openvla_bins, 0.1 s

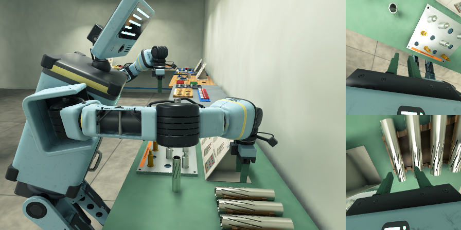R 235 203 765, -2 95 30, -5 30 -95, 57. L -75 -144 1268, -2 95 30, 11 30 -95, 24. Base. Camera 542, 2 -96 -29

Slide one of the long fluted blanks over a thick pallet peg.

133 134 134 129 129 128 132 127 126 130 128 128 128 56 128 128 128
